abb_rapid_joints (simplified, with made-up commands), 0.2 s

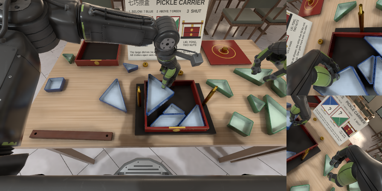R joints 101 94 -75 122 99 -76 7, 369 -369 220, -1 0 -100, 92 38 -1, 18, tips 14 30 124, 23 63 126, 6 64 125, -10 40 66, -21 39 59. L joints 106 4 -104 89 96 -64 40, 422 -91 103, -25 24 -94, -67 66 35, 0, tips 15 -40 125, 25 -53 126, 7 -54 125, -10 -43 56, -22 -42 51. Torso joints 362. Base. Head 0 55. Camera 94 -3 500, 57 0 -82, 0 -100 0
T_ROB_R: MoveAbsJ [100.8,94.3,-75.3,121.7,98.7,-75.6,6.9], v10, fine, tool0;
T_ROB_R: g_MoveTo 18.3;
T_ROB_R: Set_thumb [14.4,30.2,124.5];
T_ROB_R: Set_index [23.1,63.2,125.7];
T_ROB_R: Set_middle [6.1,63.8,125.4];
T_ROB_R: Set_ring [-9.8,40.4,65.9];
T_ROB_R: Set_little [-21.1,38.8,59.2];
T_ROB_L: MoveAbsJ [105.7,4.4,-104.4,89.3,95.5,-64.3,40.0], v10, fine, tool0;
T_ROB_L: g_MoveTo 0.0;
T_ROB_L: Set_thumb [15.0,-39.9,124.7];
T_ROB_L: Set_index [24.6,-53.1,125.9];
T_ROB_L: Set_middle [6.7,-54.5,125.1];
T_ROB_L: Set_ring [-9.9,-42.9,55.9];
T_ROB_L: Set_little [-21.8,-41.9,50.9];
Set_torso [362.0];
Set_base [0.0,0.0,0.0];
Set_head [0.0,55.0];

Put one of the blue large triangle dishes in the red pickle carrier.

T_ROB_R: Set_thumb [14.4,30.3,124.5];
T_ROB_R: Set_index [23.2,63.3,125.9];
T_ROB_R: Set_middle [6.2,63.7,125.4];
T_ROB_R: Set_ring [-9.9,40.4,66.0];
T_ROB_R: Set_little [-20.7,39.1,58.3];
T_ROB_L: MoveAbsJ [105.7,4.1,-104.4,89.0,95.7,-64.6,40.2], v10, fine, tool0;
T_ROB_L: Set_thumb [19.4,-62.7,115.5];
T_ROB_L: Set_index [21.2,-41.6,121.2];
T_ROB_L: Set_middle [5.6,-44.9,120.4];
T_ROB_L: Set_ring [-10.0,-43.2,55.8];
T_ROB_L: Set_little [-21.3,-41.5,51.2];
Set_base [-0.1,0.2,0.0];
